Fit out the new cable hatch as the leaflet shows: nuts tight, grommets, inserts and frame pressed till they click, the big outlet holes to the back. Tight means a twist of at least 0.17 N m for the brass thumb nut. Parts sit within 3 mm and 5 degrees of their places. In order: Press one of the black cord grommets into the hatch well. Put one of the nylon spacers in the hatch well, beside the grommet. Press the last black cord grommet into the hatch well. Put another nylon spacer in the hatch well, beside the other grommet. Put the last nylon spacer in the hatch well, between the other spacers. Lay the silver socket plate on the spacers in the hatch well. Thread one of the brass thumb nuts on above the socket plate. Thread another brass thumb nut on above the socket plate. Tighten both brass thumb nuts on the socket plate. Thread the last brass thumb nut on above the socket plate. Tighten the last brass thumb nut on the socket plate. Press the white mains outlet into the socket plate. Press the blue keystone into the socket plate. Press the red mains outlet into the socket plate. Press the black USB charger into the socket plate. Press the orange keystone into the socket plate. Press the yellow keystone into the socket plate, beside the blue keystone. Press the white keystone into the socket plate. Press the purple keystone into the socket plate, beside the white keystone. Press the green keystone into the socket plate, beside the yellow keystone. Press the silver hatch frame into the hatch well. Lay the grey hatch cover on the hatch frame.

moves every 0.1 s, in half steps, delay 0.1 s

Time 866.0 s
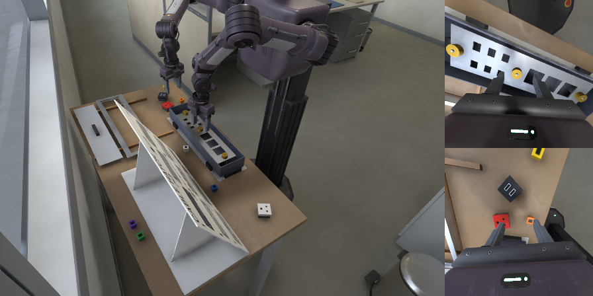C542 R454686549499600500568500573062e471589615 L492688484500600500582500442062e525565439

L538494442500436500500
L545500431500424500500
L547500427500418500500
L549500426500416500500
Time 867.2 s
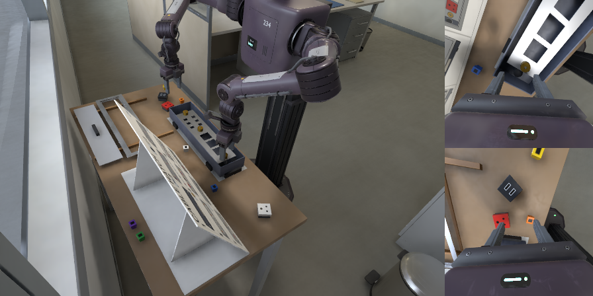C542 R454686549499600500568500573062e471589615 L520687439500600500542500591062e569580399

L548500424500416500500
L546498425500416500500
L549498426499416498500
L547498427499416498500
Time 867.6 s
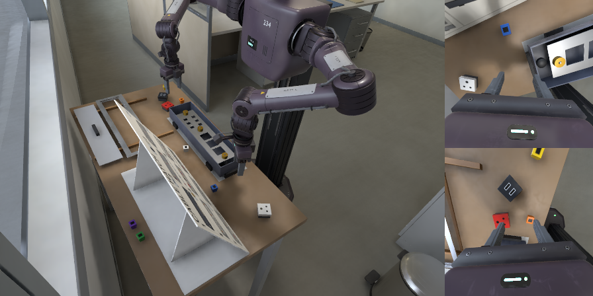C542 R454686549499600500568500573062e471589615 L530687422500600500477499597062e591584396

L546500425500416500500
L547500427500416500500
L547502427498416501500
L547510430497420499500
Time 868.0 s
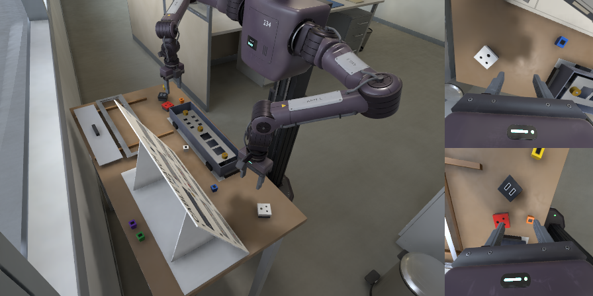C542 R454686549499600500568500573062e471589615 L542687404500600501418499557062e611588399

L542518437499428498500
L533524450500442500500
L524526462500458500500
L516522476500472500500
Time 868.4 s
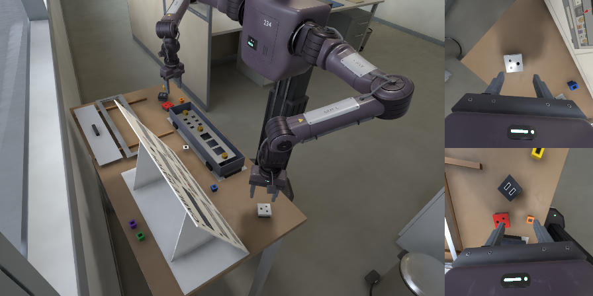C542 R454686549499600500568500573062e471589615 L549691392500600500401500514062e615589401

L510514489498486501500
L505506497
L501500502500498500500
hold
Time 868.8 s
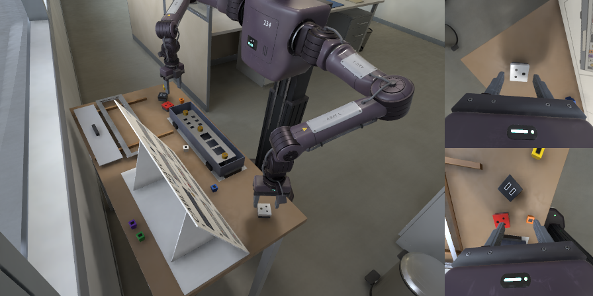C542 R454686549499600500568500573062e471589615 L552694388500600500400500500062e616590401

hold
L501504502
L501510502
L503518501
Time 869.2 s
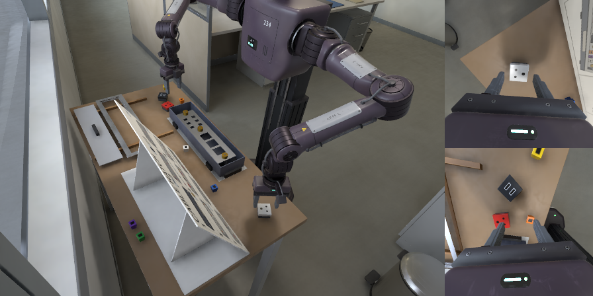C542 R454686549499600500568500573062e471589615 L551695388500600500400500499062e615590401

L503524501499498498500
L503524501
L503520501498500501500
L501510502
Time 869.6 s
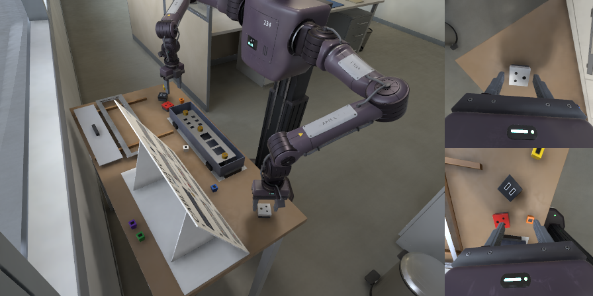C542 R454686549499600500568500573062e471589615 L552700388501600500400501498062e613591400

hold
hold
hold
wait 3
L499500503
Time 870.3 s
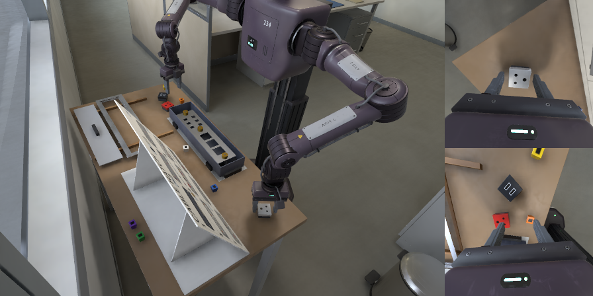C542 R454686549499600500568500573062e471589615 L552701388500600499400500499062e613591400

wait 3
L501498502500500500460
L501498502500500500460
L501498502500500500460
hold
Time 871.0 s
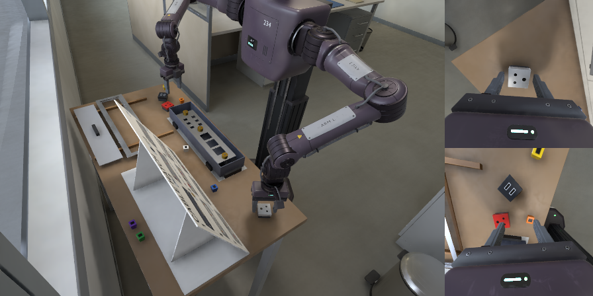C542 R454686549499600500568500573062e471589615 L551701388500600500400500499062e613591400

hold
L501498502500500500460
L501498502500500500490
L503498501500500500490
L500488507500498500490
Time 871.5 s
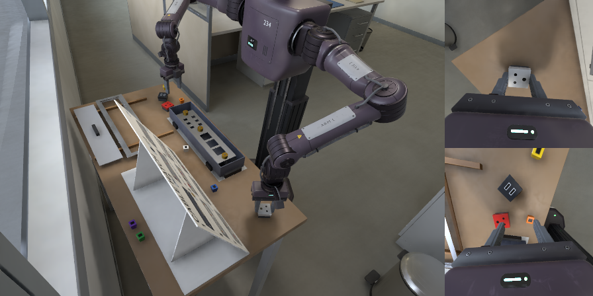C542 R454686549499600500568500573062e471589615 L551701388500600500400500499044e612591400

L491472517500496500500
L479448538500494500500
L464422561500488500500
L449420587500482500500
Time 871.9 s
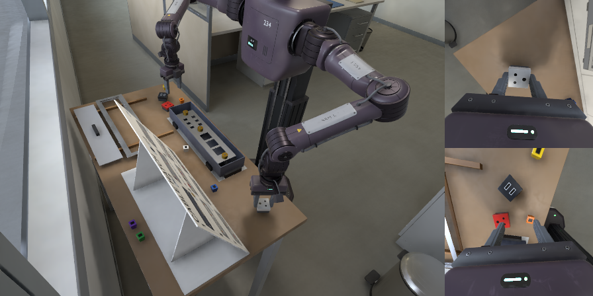C542 R454686549499600500568500573062e471589615 L549695392500600500400500496044e614590400

Re496500498 L437444608500478500500e433482482
L428470621502476499500
L423488624502474499500
L425498627502472499500
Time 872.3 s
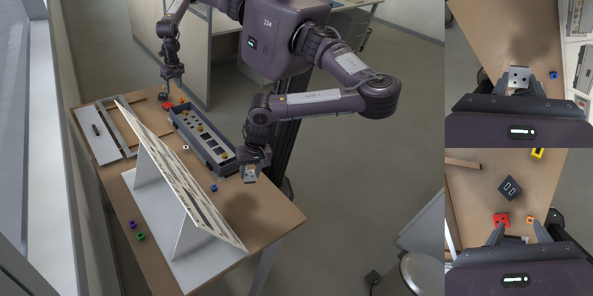C542 R454686549499600500568500573062e471589615 L533682418500600500403500478044e594587396

Re497500499 L426500629500474500500e354502506
Re497500499 L428498628501474502500e350494523
Re496500498 L428496625501474502500e352488540
L434498612501476502500e371494550
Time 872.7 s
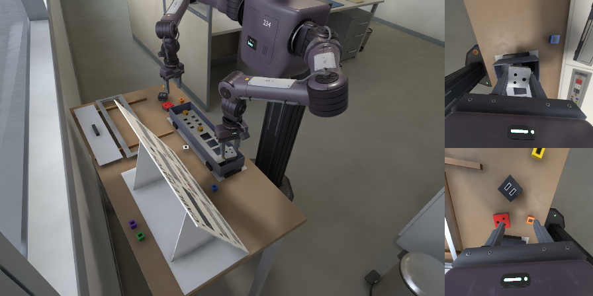C542 R454686549499600500568500573062e471589615 L518683443500600500408500461044e570587398

L446500593500480500500e397504550
L461500568502484499500e425494545
L476502542503490501500e452484533
L489508521501496502500e477498516
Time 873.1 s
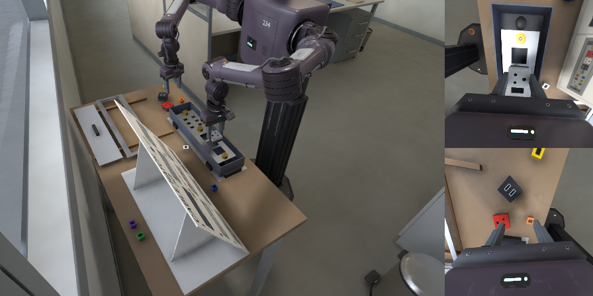C542 R453686549499600500568500573062e471589615 L506683463501600500415501447044e546586409

L499516505e487510510
L503520501
L503518501
L502510499
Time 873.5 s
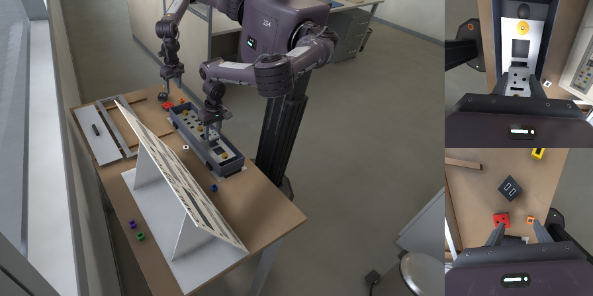C542 R454686549499600500568500573062e471589615 L504686466501600500416501445044e542586412

L502502499
hold
hold
hold
hold
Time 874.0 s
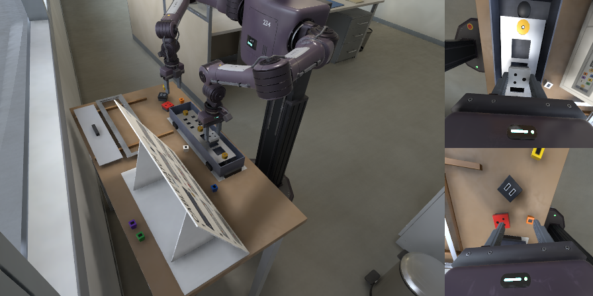C542 R454686549499600500568500573062e471589615 L504688466501600500416500446044e542587412

hold
L503500498
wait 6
L503506498501498502500
L505514497
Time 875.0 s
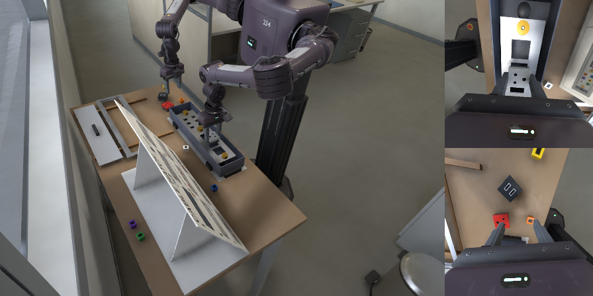C542 R454686549499600500568500573062e471589615 L504688466500600500416500445044e542587412

L506516499
L504516500
L502514499498500501500
L502514499
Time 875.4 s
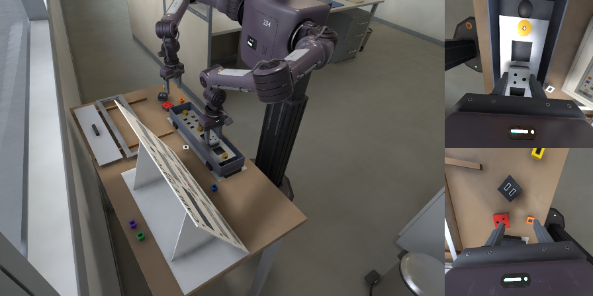C542 R454686549499600500568500573062e471589615 L504692466500600500417500445044e542590411

L503518501
L503516501
L502508499
hold
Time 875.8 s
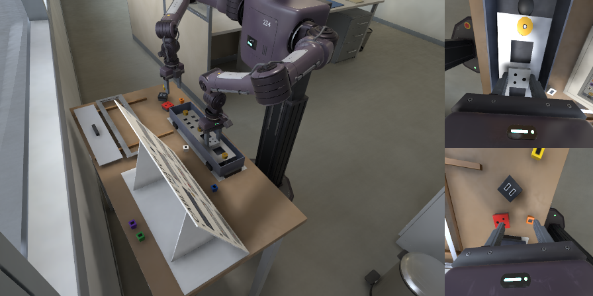C542 R454686549499600500568500573062e471589615 L504695466500600500417500445044e542591412

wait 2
L503510498
L503518498
L503524498
L503530498
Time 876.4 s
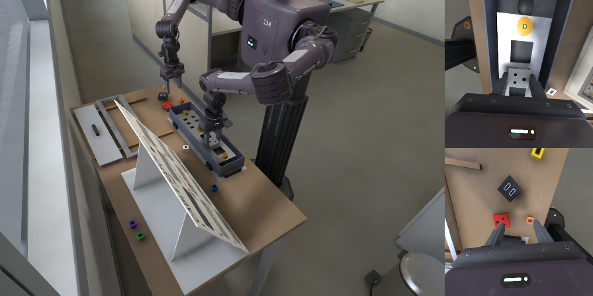C542 R454686549499600500568500573062e471589615 L504695466499600500417499445044e542592412

L503530498
L499500498
hold
hold
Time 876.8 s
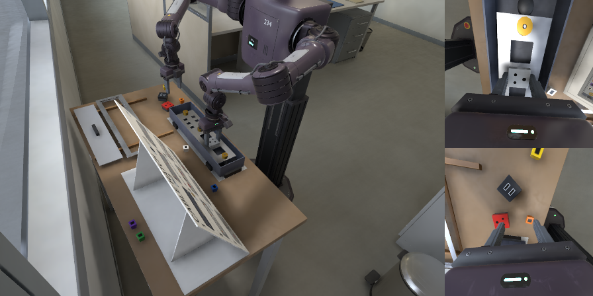C542 R454686549499600500568500573062e470589615 L504695466500600500417500445044e542592412

hold
hold
hold
hold
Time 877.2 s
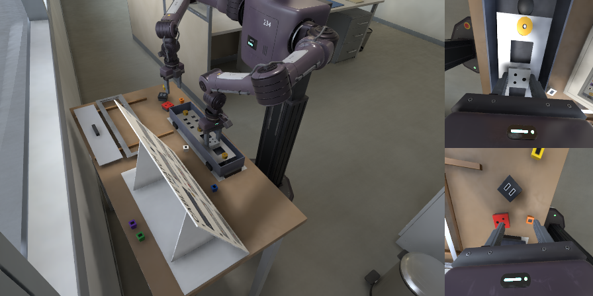C542 R454686549499600500568500573062e471589615 L504695466500600500417500445044e542592412

L499498498
L499496498
hold
hold
L499496498500500500510
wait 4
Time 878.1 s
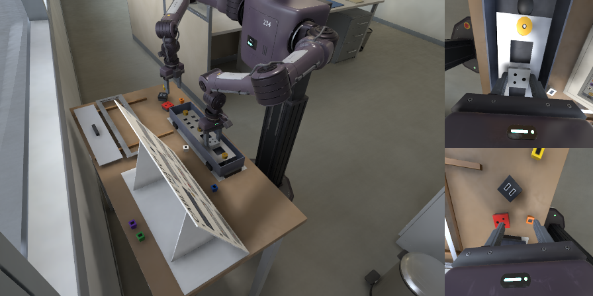C542 R454686549499600500568500573062e471589615 L504695466499600500417499445053e542592412

hold
L504490500
L505476497
L503462482
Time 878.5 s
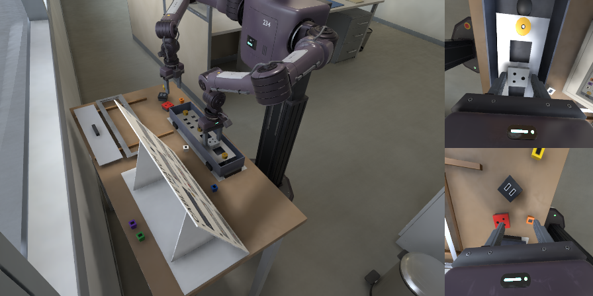C542 R454686549499600500568500573062e471589615 L504693466500600500417500445054e542591412

L504456460500502500500
L508464432500504500500
L509482403500506500500e565474461
L510494377500508500500e572480464
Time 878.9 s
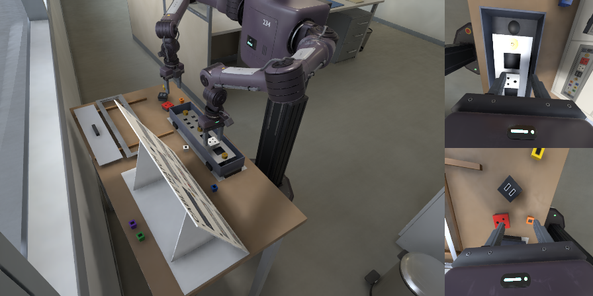C542 R454686549499600500568500573062e471589615 L505685454500600500415499447054e549586407

L511500363500508500500e577484465
L512504364500508500500
L510510377500508500500
L509524403500506500500
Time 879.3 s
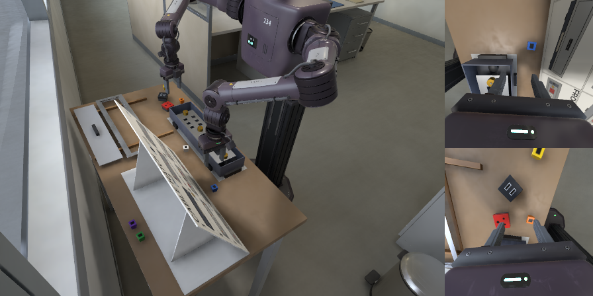C542 R454686549499600500568500573062e470588615 L507686425500600500412500452054e566582399

L505536431500504500500
L504538460
L504530484498502501500
L502520496
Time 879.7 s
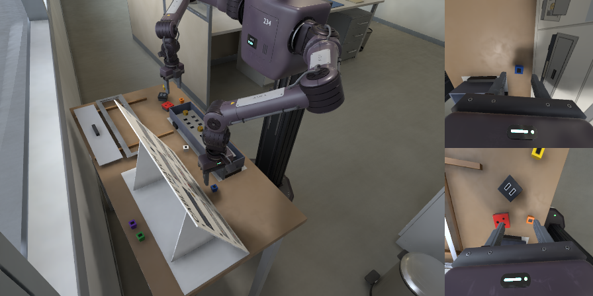C542 R454686549499600500568500573062e471588615 L507693412500600501411500455054e570585398

hold
hold
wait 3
L501498502
hold
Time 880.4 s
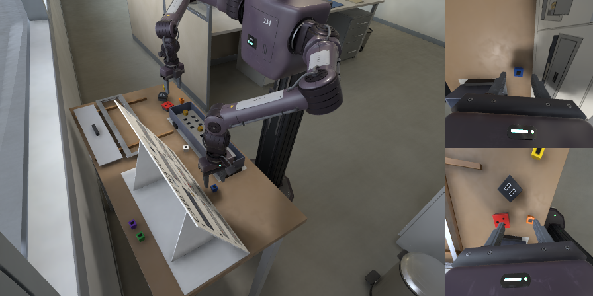C542 R454686549499600500568500573062e471588615 L507695412500600500411500455054e570586398

hold
hold
Re499510498 L503504501500500500484
L503512501
L503520501
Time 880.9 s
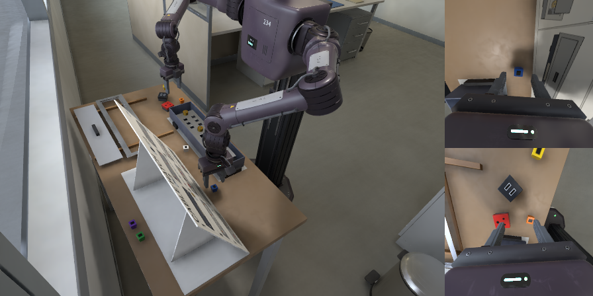C542 R454686549500600500568500573062e471590615 L507697412500600500411500455053e569588398

L503526501
L503526501
L503520501
L503510501500500500500
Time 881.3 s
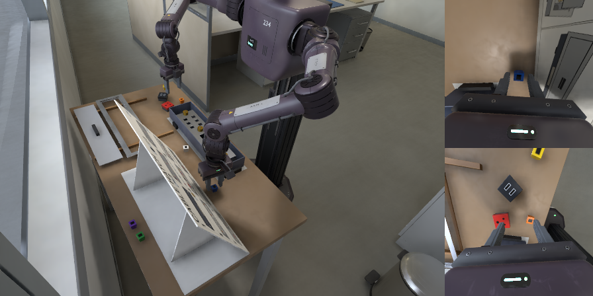C542 R454686549499600500568500573062e471589615 L507701412500600500411500455038e568590398

hold
hold
L503498501500500500462
hold
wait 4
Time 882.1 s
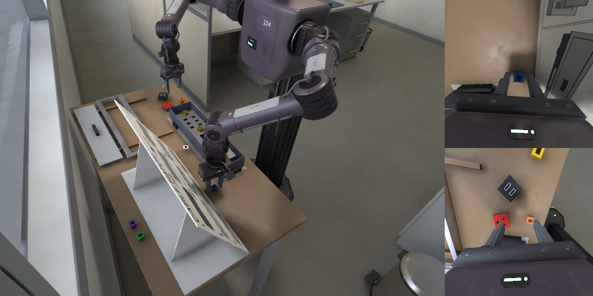C542 R454686549499600500568500573062e471589615 L508702412500600500411500455038e568591399

hold
hold
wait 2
L501496502
L497484511
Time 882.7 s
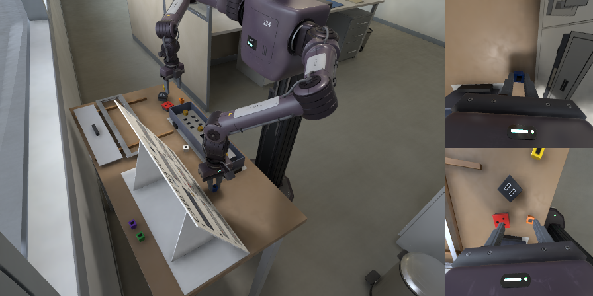C542 R454686549499600500568500573062e471589615 L508702412500600500411500455021e568591399

L494464525
L486438550500498500500
L479420573500496500500
L469430600500496500500e447472520
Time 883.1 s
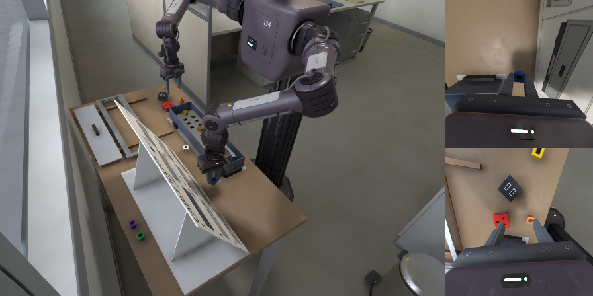C542 R454686549499600500568500573062e471589615 L506695418500600500411500454021e567588399

L463454620499496498500
L459478630499494498500
L458494632502494499500
L459500634501494502500e405516564
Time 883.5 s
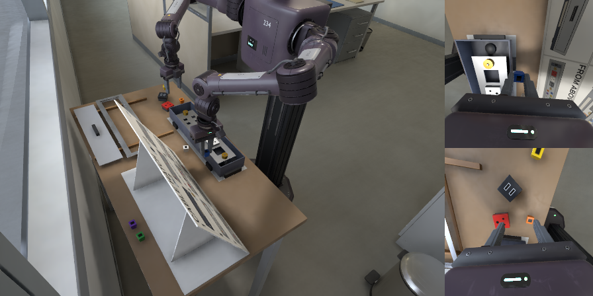C542 R454686549499600500568500573062e471590615 L496684446501600499413500451021e547586408

L461500633501494502500e407512577
L461498629501494502500e414504582
L463498620501494502500e423490589
L471498599e440496583
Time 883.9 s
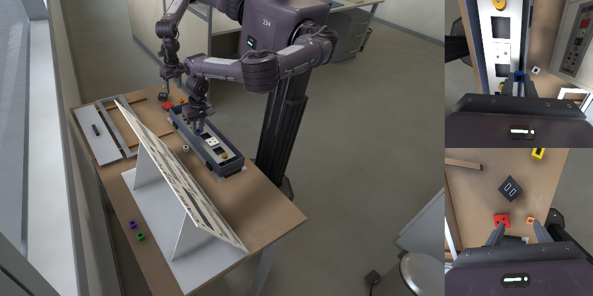C542 R454686549499600500568500573062e471589615 L488684472500600500415500447021e532587421

L478498576500498500500e458498565
L488504549e472492550
L495506526501498502500e484488531
L499512510
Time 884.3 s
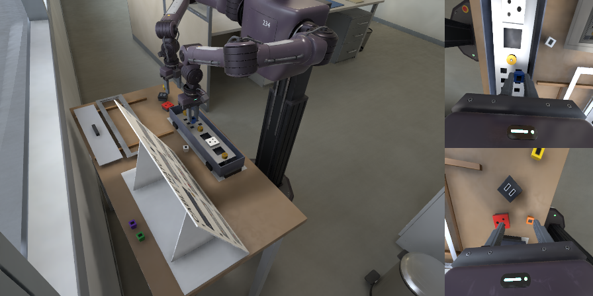C542 R454686549499600500568500573062e471590615 L482684490501600499416500445021e522585436

L501518502
L502518499
L502514499
hold
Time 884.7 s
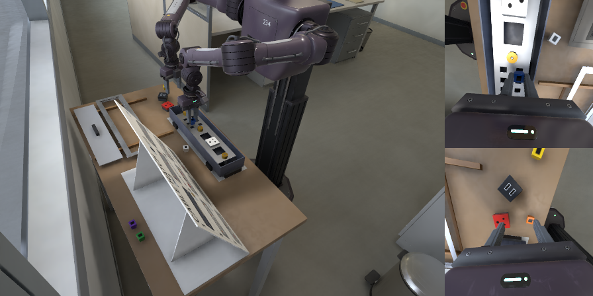C542 R454686549499600500568500573062e471589615 L482688491500600500417500445021e521586438

hold
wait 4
L504500500
hold
hold
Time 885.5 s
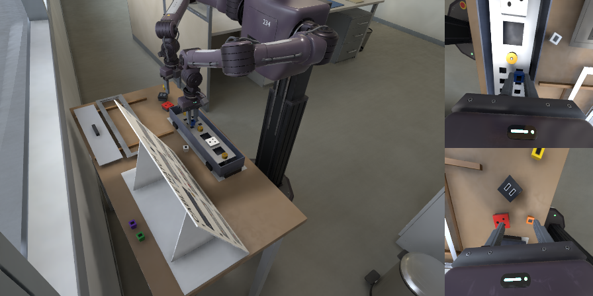C542 R454686549499600500568500573062e471589615 L482689491500600500417500445021e521587438

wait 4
L502504499
L499512498500502500500
L500514500
L500512500
